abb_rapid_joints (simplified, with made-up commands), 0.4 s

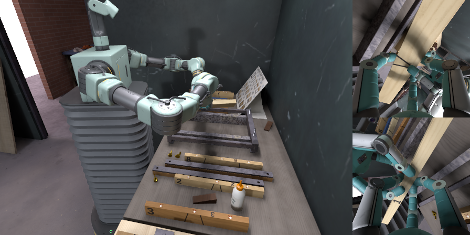R joints 79 39 -79 104 -95 67 -50, 492 -23 232, 0 69 -72, -1 -72 -69, 14, tips 0 -25 147, 9 7 142, -2 7 144. L joints 70 36 -69 107 -103 66 16, 494 -5 240, 6 -76 -65, 87 -28 41, 47, tips 0 29 145, 36 -22 147, -22 -7 144. Torso joints 432. Base. Camera 391 -948 663, -3 88 -48, 100 2 -3
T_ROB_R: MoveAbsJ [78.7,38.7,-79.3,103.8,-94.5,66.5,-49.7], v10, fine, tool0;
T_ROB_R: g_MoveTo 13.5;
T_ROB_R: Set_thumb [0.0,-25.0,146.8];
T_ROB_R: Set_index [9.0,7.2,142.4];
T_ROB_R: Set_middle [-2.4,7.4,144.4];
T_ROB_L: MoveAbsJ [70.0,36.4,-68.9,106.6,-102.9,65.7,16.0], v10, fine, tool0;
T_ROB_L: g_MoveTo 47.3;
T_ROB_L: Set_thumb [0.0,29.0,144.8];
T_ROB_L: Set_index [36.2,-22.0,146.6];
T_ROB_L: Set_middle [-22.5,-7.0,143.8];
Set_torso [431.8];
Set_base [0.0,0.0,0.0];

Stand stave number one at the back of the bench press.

T_ROB_R: MoveAbsJ [78.7,39.0,-79.2,103.9,-94.4,66.5,-49.8], v10, fine, tool0;
T_ROB_R: g_MoveTo 18.5;
T_ROB_R: Set_thumb [0.0,-28.4,147.1];
T_ROB_R: Set_index [12.0,8.7,142.7];
T_ROB_R: Set_middle [-5.4,9.0,144.7];
T_ROB_L: MoveAbsJ [69.9,36.5,-68.9,106.6,-102.9,65.7,16.0], v10, fine, tool0;
T_ROB_L: g_MoveTo 32.7;
T_ROB_L: Set_thumb [0.0,16.6,140.3];
T_ROB_L: Set_index [11.6,-3.8,137.7];
T_ROB_L: Set_middle [-6.3,-8.3,138.3];
Set_base [0.0,0.1,0.0];
